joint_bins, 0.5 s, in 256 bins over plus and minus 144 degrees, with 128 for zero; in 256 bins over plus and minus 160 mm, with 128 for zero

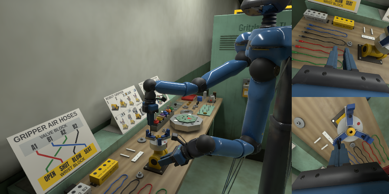R joints -36 62 41 0 -103 -14, 612 164 1066, 0 0 -100, -76 65 0, 4. L joints 45 -2 116 43 -79 130, 493 418 999, 81 -14 -57, -17 -98 0, 20. Torso joints 733. Base. Camera 347 1181 1542, 26 -92 -29, -96 -27 -3

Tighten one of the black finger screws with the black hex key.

128 128 128 128 128 182 0 128 128 128 128 128 128 53 128 128 128 128
